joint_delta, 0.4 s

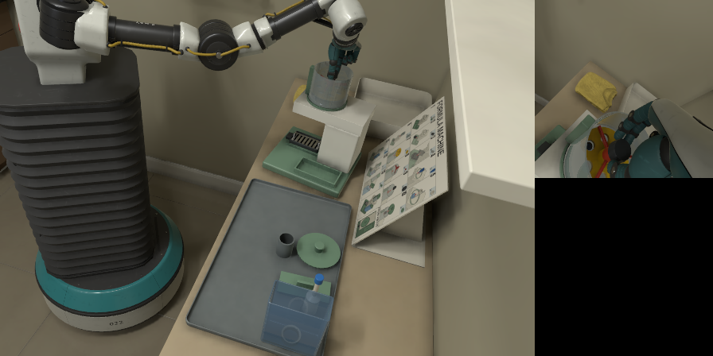R joints 80 5 44 33 -98 -50, 690 -193 1060, 0 0 -100, 56 83 0, 26, tips 16 24 125, 24 65 126, 6 65 126, -10 41 66, -22 39 60. Torso joints 319. Base. Camera 158 -1181 1633, 27 69 -67, 96 -27 11

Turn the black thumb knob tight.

R394461705338522781482t501517496i499493498m500494497r500500497l501500497 B500500500
